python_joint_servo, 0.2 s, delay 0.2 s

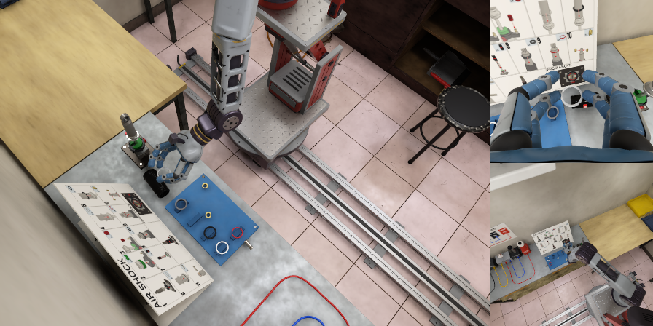R joints -27 61 108 46 -49 82, 756 179 974, 81 -19 -55, -23 -97 -1, 34, tips 19 -25 147, 18 25 147, -18 26 146, -18 -26 147. Torso joints 627. Base. Camera 917 601 1907, -34 -27 -90, -70 71 6
arm.servo_j([-0.471, 1.069, 1.890, 0.798, -0.849, 1.423])
arm.gripper.move(0.034)
arm.move_thumb(0.019, -0.025, 0.147)
arm.move_index(0.018, 0.025, 0.147)
arm.move_middle(-0.018, 0.026, 0.146)
arm.move_ring(-0.018, -0.026, 0.147)
torso.move(0.627)
base.move(0.000, 0.000, 0.000)

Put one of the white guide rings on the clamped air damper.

arm.servo_j([-0.272, 0.889, 2.104, 0.405, -0.841, 1.501])
arm.gripper.move(0.035)
arm.move_middle(-0.018, 0.023, 0.146)
arm.move_ring(-0.018, -0.023, 0.146)
